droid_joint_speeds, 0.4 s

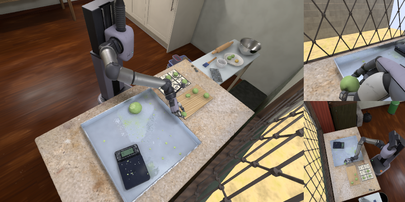R joints 114 45 55 90 45 59 -27, 679 -233 101, 71 25 -66, 33 -94 0, 16, tips 12 19 104, 12 58 105, 5 37 59, -8 34 53. Torso joints 597. Base. Camera 701 -772 863, -24 54 -81, 85 52 10

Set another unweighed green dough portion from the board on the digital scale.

[0.12, 0.38, -0.15, -0.03, -0.04, -0.01, -0.08, 0.84, 0.000, 0.000, 0.000, 0.000, 0.000, 0.000, 0.000, 0.000, 0.000, 0.000, 0.000, 0.000, 0.000, 0.000, 0.000, 0.000]
